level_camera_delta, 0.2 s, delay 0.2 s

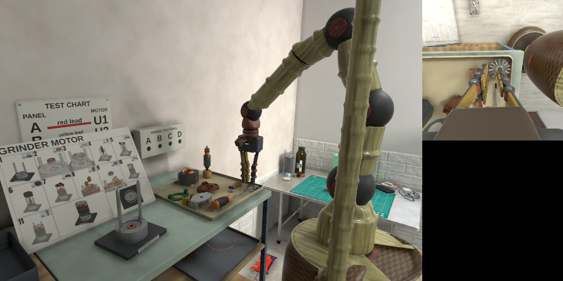R 158 392 1015, 0 100 -1, 78 -1 -62, 19. Camera 440, 0 22 97, 100 0 0

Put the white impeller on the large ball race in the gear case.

R498519501500500501500
